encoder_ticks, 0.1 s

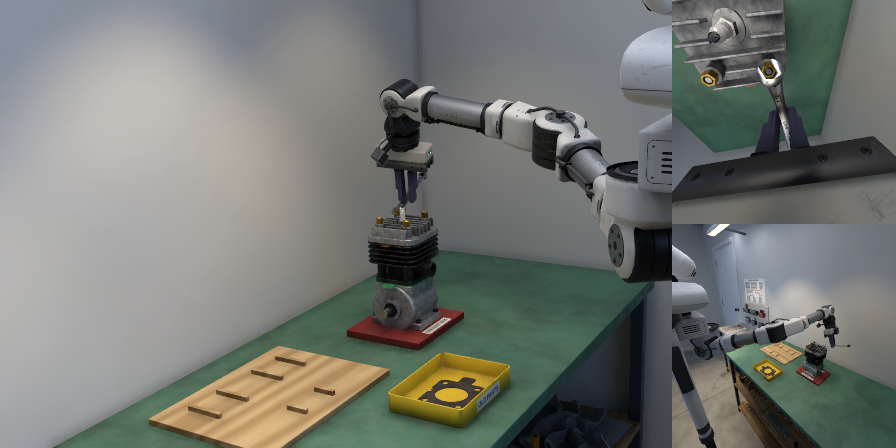R joints 54 105 -92 49 -92 91 -102, 846 -385 264, 11 -27 -96, 99 12 8, 13. Torso joints 662. Base. Camera -60 1241 680, 54 -80 -25, -84 -55 -6
2668,3246,1003,2607,1000,3079,884,13,662,0,0,2048

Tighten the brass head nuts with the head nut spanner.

2670,3252,994,2618,999,3101,987,0,662,0,0,2048
